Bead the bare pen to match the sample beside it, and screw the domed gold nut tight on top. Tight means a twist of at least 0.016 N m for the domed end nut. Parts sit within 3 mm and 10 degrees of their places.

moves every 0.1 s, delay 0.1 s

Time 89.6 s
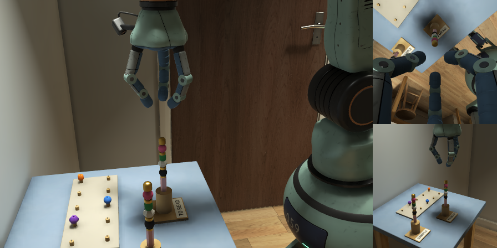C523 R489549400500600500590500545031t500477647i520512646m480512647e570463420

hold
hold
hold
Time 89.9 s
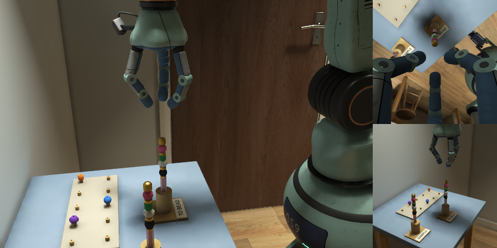C523 R489549400500600500590500545031t500477647i520512646m480512647e570463420

done
